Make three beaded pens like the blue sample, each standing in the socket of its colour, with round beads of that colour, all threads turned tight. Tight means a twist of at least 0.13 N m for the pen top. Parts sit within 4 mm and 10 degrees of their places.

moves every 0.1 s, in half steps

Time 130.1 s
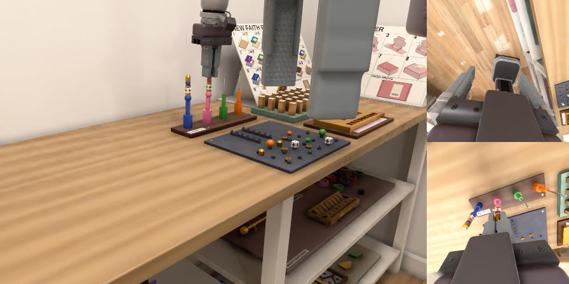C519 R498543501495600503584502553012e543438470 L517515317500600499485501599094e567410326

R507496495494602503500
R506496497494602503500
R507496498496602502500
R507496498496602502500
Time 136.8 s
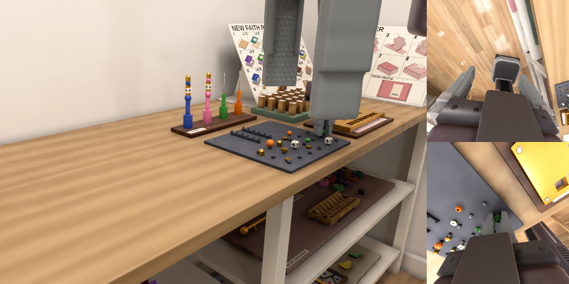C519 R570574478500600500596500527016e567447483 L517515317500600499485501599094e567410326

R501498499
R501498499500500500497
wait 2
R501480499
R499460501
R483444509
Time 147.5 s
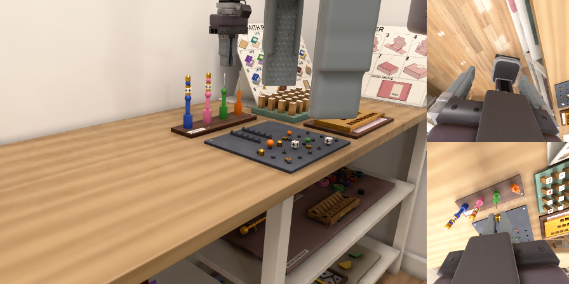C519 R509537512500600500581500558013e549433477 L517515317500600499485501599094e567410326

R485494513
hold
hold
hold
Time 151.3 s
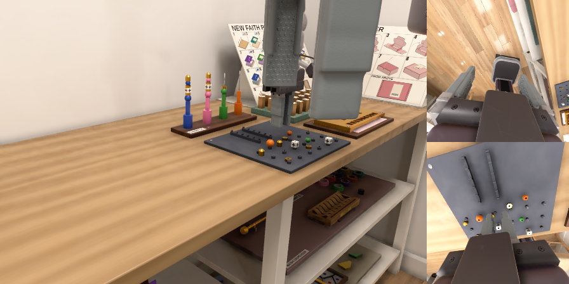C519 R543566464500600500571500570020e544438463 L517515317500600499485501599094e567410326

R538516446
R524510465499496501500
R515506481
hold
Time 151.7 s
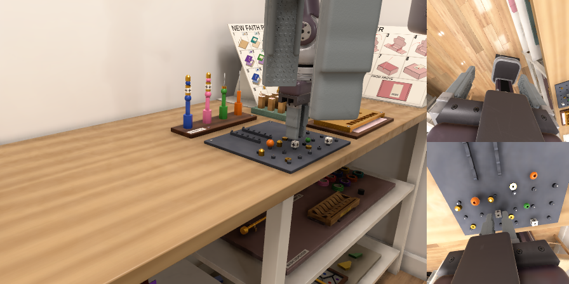C519 R548569455500600500568500573020e543441458 L517515317500600499485501599094e567410326

R503498500
hold
R501500501
R501508501
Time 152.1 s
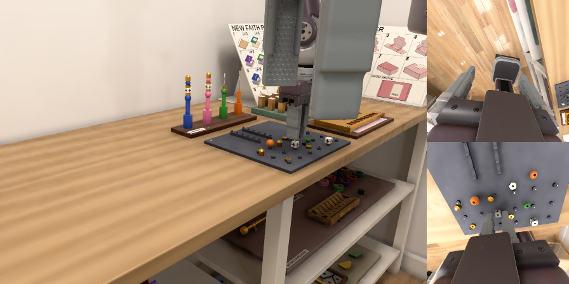C519 R548569455500600500568500573020e543442459 L517515317500600499485501599094e567410326

R503518500500502500500
R501522499
R501518499
R501510499
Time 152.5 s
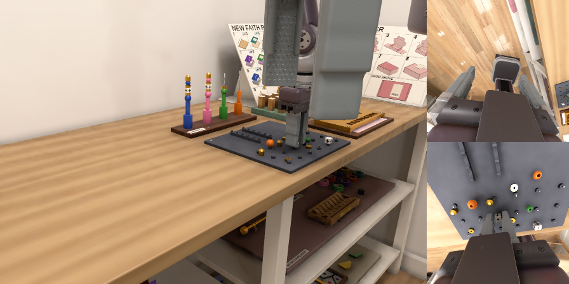C519 R548573455500600500569500572020e542446459 L517515317500600499485501599094e567410326

hold
hold
hold
R503498500500500500490
hold
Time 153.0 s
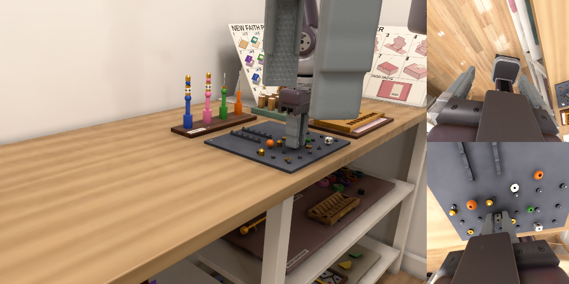C519 R549574455500600500569500572012e542447459 L517515317500600499485501599094e567410326

hold
hold
R500498500500500500497
R500498500500500500505
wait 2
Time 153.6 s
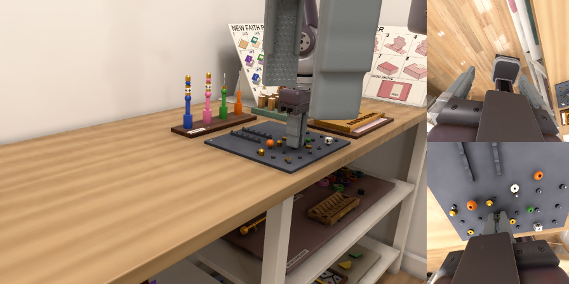C519 R548574455500600500569500572012e542447459 L517515317500600499485501599094e567410326

R503480500
R500460503
R491444516
R480436534
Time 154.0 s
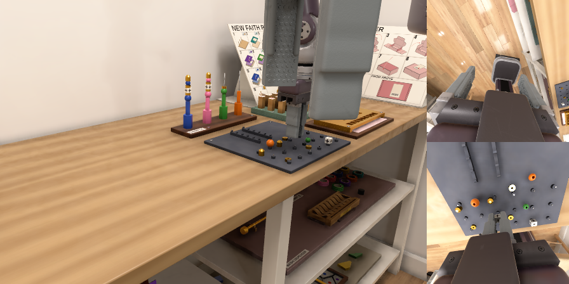C519 R548568456500600500569500572012e544439460 L517515317500600499485501599094e567410326

R466442555
R455452573e511456532 Le500502500
R447458579500498500500
R447460579500498500500
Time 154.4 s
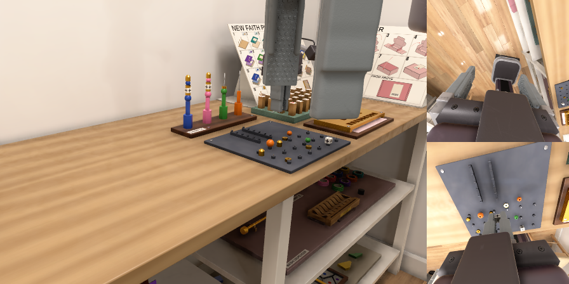C519 R538556471500600500569500573012e547429466 L517515317500600499485501599094e567411326

R447456582
R452456580
R450458579503498500500
R450458579
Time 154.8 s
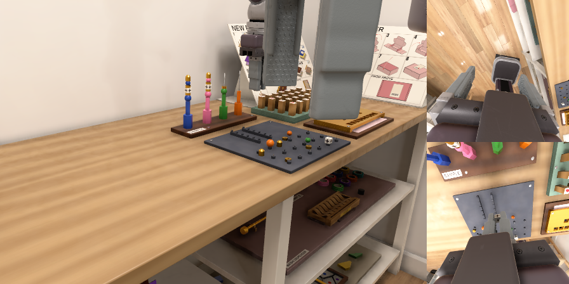C519 R527547489500600500568500573012e550426471 L517515317500600500485501599094e567411326

R447458579
R447460579
R446468572
R448474563
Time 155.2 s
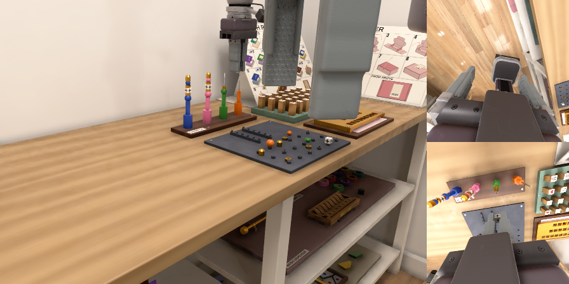C519 R514539506501600500568500574012e550429476 L517515317500600499485501599094e567411326

R458482546
R470488530
R485492513
hold
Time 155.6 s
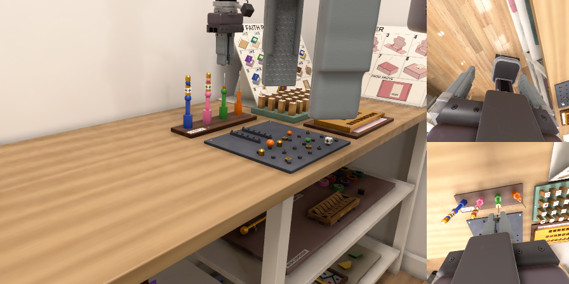C519 R507536514501600500568500574012e548434478 L517515317500600499485501599094e567411326

hold
hold
R506510497 Le504508501
R507522498
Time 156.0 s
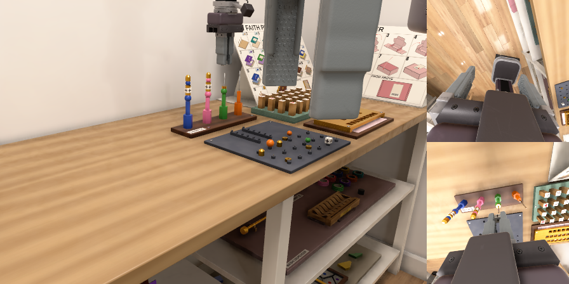C519 R507537513500600500568500574012e548435478 L517515317500600499485501599094e567411326

R507520498
R503512500
R504512498
R503514497
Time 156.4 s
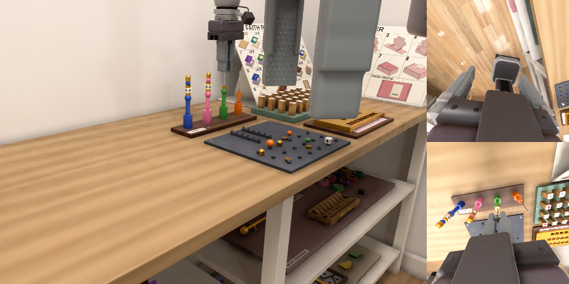C519 R508541514500600500568500574012e548438479 L517515317500600499485501599094e568411326

R503524497
R501534499
R501534499
R503528500
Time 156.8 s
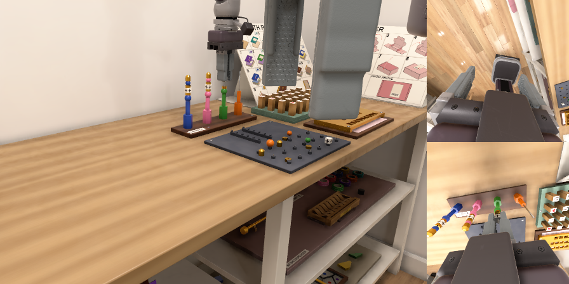C519 R508548513500600500568500574012e546443480 L517515317500600499485501599094e568411326

R503514500
hold
R503498497
hold
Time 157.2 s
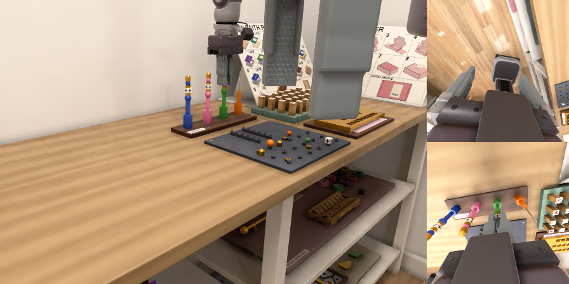C519 R508550514500600500568500574012e546444480 L517515317500600499485501599094e568411326

hold
R501496499
R501496499500500500510
R501496499500500500507
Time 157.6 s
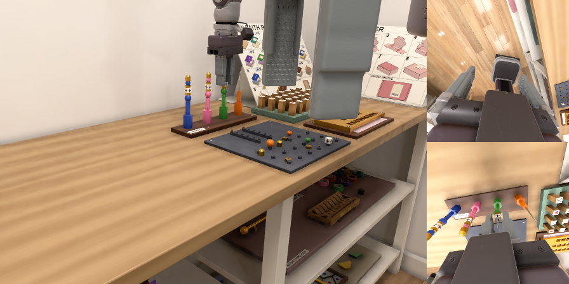C519 R508550513500600500568500574021e546444480 L517515317500600499485501599094e568411326

hold
hold
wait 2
R515496487
R528496475
